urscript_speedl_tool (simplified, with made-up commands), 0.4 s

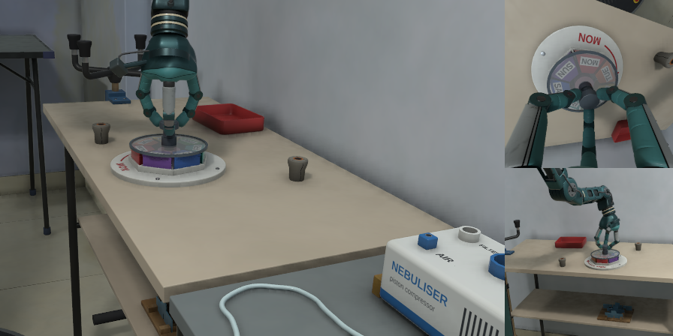R -132 252 1003, -3 97 26, -12 -26 96, 27, tips 0 -22 151, 19 11 152, -19 11 151. Base. Camera 338, 2 31 95, 100 -5 0

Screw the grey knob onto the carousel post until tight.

speedl(in_tool([0.003, 0.001, 0.001, 0.00, -0.55, 2.04]), a=5)
rq_move(234)
set_thumb([0.000, 0.000, 0.000])
set_index([0.000, 0.000, 0.000])
set_middle([0.000, 0.000, 0.000])
set_base([0.000, 0.000, 0.000])
